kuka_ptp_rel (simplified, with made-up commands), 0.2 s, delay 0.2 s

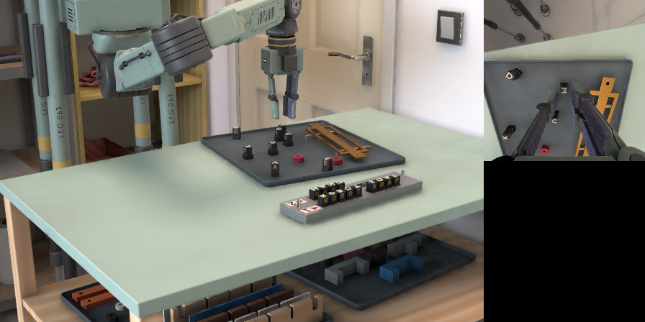R joints 1 107 -72 125 -66 94 -52, 374 329 68, 0 0 -100, 0 100 0, 23. Torso joints 528. Base. Camera 2009 -460 534, -88 37 -31, 39 92 -2

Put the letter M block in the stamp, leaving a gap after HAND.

PTP_REL {A1 -0.05, A2 -0.67, A3 -1.37, A4 0.68, A5 -1.31, A6 -0.83, A7 0.28}
